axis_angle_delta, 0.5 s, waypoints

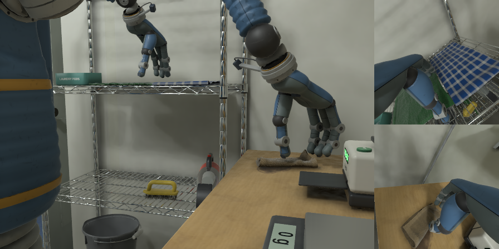R 528 -667 953, 0 0 -100, 74 -67 0, 68, tips 26 27 198, 37 122 200, 7 122 200, -22 123 194. L 802 -26 1168, 0 0 -100, -100 0 0, 154, tips 26 17 196, 37 -167 199, 7 -168 200, -22 -169 194. Camera -446 -829 1145, 88 46 -13, 46 -89 -1

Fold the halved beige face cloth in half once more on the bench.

right position: -0.3 1.6 3.0; rotation: 0.00 0.01 -1.00 7.7; gripper: 6.8; thumb: 0.0 0.0 0.0; index: 0.0 0.1 0.0; middle: 0.0 0.1 0.0; ring: 0.0 -0.1 0.0
left position: 0.0 0.0 0.0; rotation: -0.60 -0.79 0.11 0.1
